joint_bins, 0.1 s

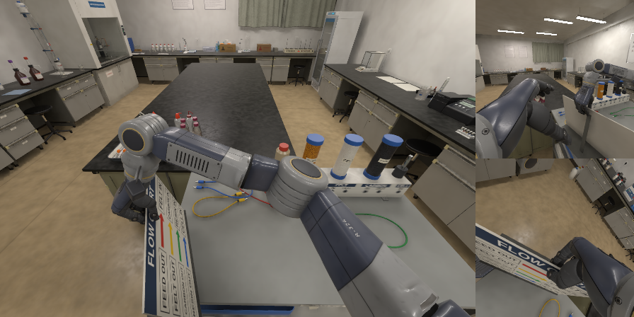R joints -23 91 -72 53 90 -86 -30, 391 230 298, 7 -25 -97, -26 93 -26, 1, tips 15 32 124, 22 49 125, 5 47 122, -12 48 122, -28 49 109. L joints 100 55 -17 91 120 -108 1, 262 443 451, 36 -71 -61, -87 0 -50, 96, tips 15 12 123, 21 -106 124, 4 -106 125, -13 -107 122, -28 -104 102. Torso joints 750. Base. Head 0 38. Camera 120 4 704, 79 0 -62, 1 -100 0

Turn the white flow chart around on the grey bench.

128 127 128 128 127 129 127 0 128 128 128 128 128 128 128 128 128 128 128 128 128 128 128 128 128 128 128 128 128 128 255 128 128 128 128 128 128 128 128 128 128 128 128 128 128 128 128 128 128 128 128 128
